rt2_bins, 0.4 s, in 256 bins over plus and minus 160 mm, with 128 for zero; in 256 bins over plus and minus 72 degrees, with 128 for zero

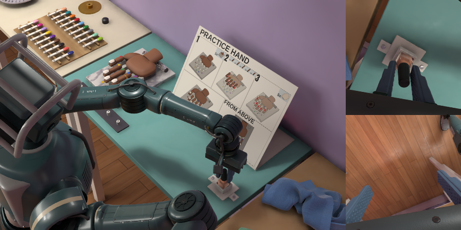R 58 -589 950, 0 0 -100, 0 100 0, 110. L 517 -125 842, 0 1 -100, -53 85 1, 26. Base. Camera 32 -912 2045, 27 65 -72, 91 -41 -3

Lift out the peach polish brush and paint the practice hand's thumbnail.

0 128 128 128 128 128 128 0 128 128 128 128 128 128 237 128 128 128
